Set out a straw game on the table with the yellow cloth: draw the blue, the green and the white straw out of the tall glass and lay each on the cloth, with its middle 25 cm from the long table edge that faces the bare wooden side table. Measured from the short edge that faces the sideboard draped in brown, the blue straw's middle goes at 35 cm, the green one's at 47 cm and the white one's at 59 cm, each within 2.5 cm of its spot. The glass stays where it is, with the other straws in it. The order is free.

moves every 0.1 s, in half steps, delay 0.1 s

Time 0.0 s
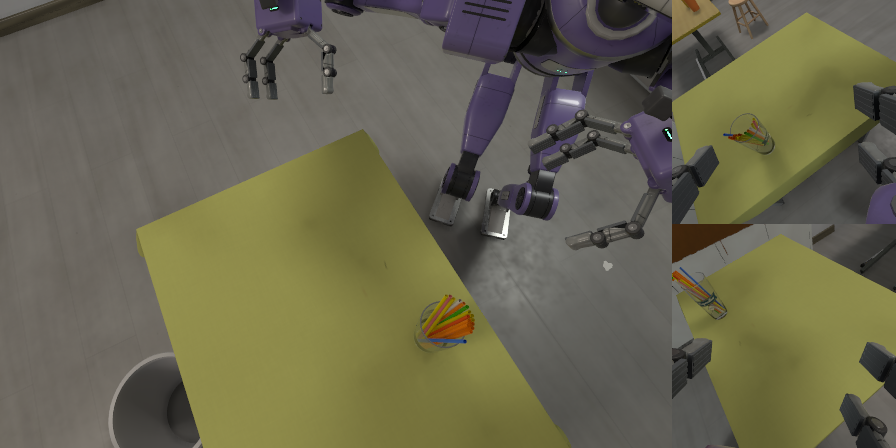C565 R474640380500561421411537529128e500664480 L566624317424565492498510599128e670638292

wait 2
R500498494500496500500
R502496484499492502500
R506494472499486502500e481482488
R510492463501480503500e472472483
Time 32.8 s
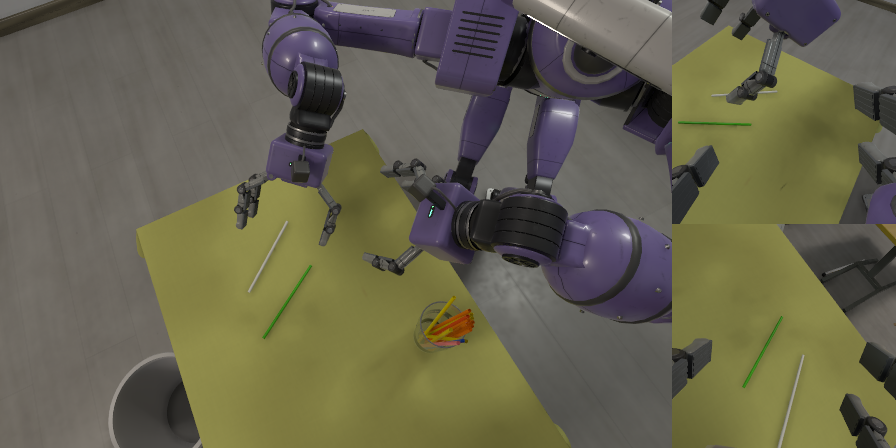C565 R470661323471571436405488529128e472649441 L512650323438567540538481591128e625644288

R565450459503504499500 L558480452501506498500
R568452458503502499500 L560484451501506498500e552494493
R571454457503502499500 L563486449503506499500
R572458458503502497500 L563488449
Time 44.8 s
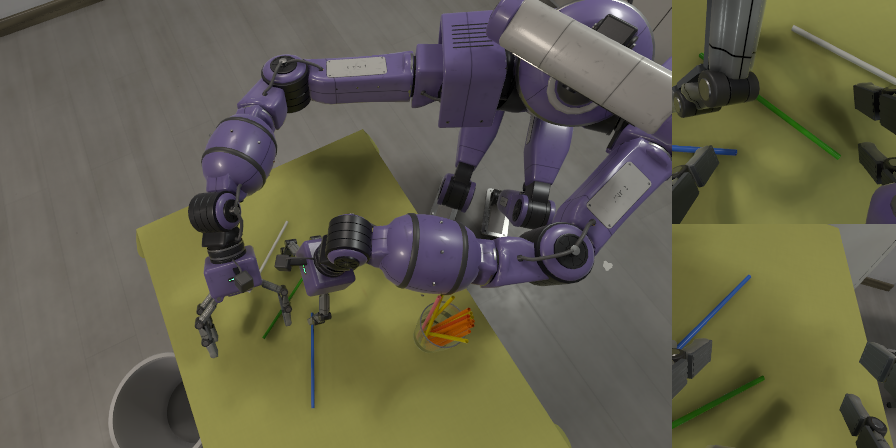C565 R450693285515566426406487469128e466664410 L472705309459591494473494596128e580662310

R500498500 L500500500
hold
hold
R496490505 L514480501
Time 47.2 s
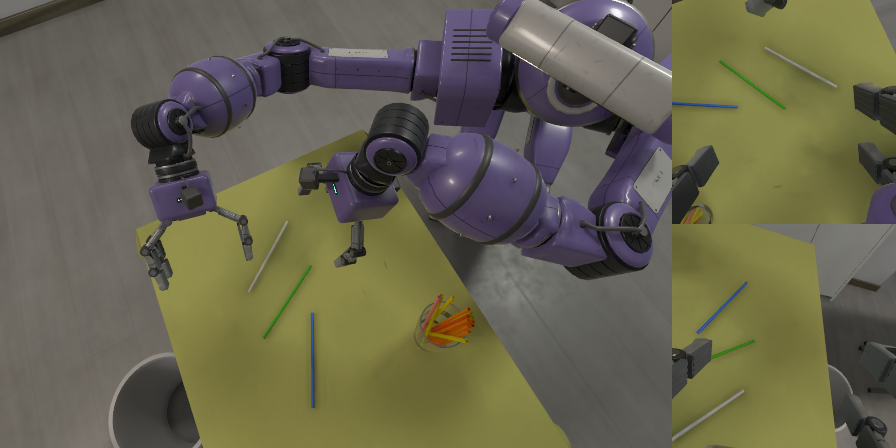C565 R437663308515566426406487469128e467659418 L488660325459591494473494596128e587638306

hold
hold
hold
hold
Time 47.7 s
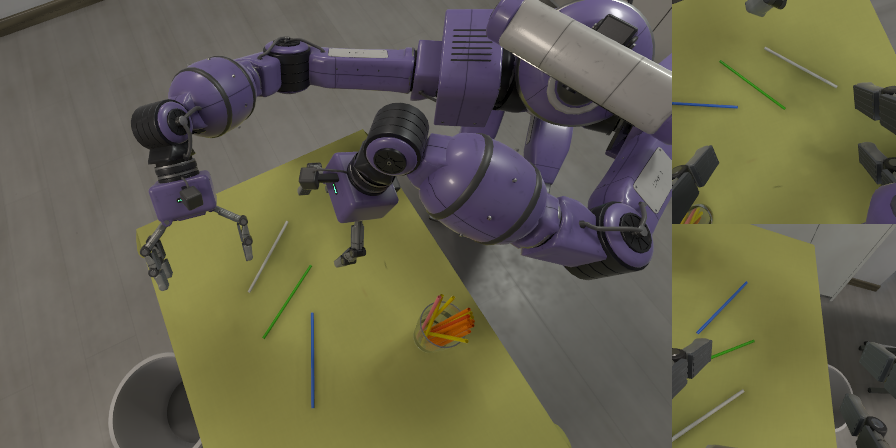C565 R437663308515566426406487469128e467659418 L488660325459591494473494596128e587638306

done
